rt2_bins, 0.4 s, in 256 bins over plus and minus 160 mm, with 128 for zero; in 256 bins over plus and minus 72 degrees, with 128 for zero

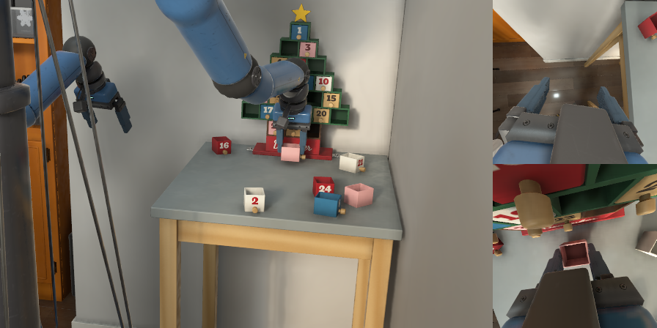R 736 -287 805, 33 5 -94, 15 -99 0, 48. L 549 149 863, 50 -4 -87, -9 -100 0, 94. Base. Camera -852 -652 1259, 91 28 -30, 30 -95 4

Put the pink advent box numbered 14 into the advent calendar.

0 94 150 130 128 128 83 135 128 128 128 128 128 128 0 128 128 128
